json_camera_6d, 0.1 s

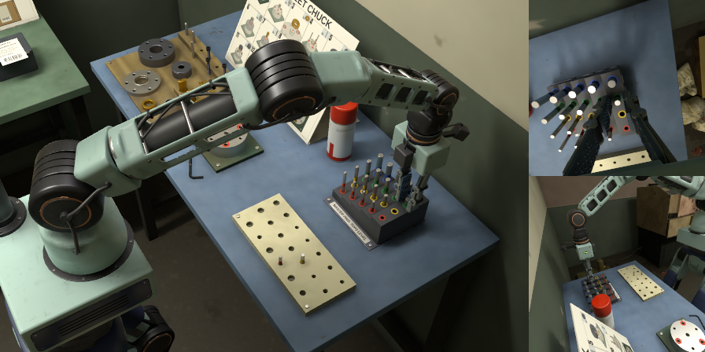R 297 44 1324, 1 67 74, 52 63 -58, 22. Base. Camera 1080, -1 -68 -74
{"arm": {"position": [0.297, 0.044, 1.324], "rotation": [0.854, -0.393, 0.341, 0.520, 0.630, -0.576], "gripper": 0.022}, "base": [0.000, 0.000, 0.000]}

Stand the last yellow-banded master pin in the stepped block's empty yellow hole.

{"arm": {"position": [0.297, 0.043, 1.322], "rotation": [0.854, -0.393, 0.341, 0.520, 0.631, -0.576], "gripper": 0.024}, "base": [0.000, 0.000, 0.000]}
